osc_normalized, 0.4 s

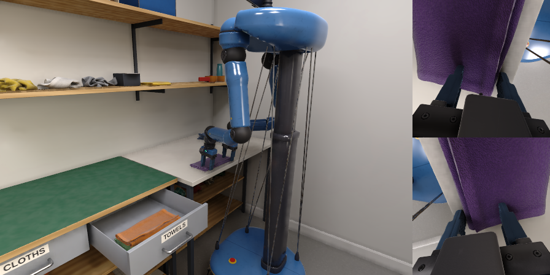R 295 -107 823, 13 -1 -99, 99 -6 14, 57. L 310 110 823, 13 -1 -99, -99 6 -13, 57. Base. Camera -557 1258 1383, 59 -77 -25, -79 -61 1

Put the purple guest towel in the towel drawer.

[0.000, 0.000, -0.010, 0.000, 0.000, 0.000, -0.22, 0.000, 0.000, -0.019, 0.000, 0.000, 0.000, -0.22, 0.000, 0.000, 0.000]
